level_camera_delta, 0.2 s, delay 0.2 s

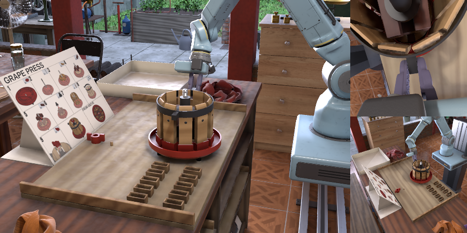R 67 442 1325, -14 90 -41, -95 -1 30, 14. Base. Camera 621, 0 37 93, 100 0 0

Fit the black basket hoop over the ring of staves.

R500509500496500502486
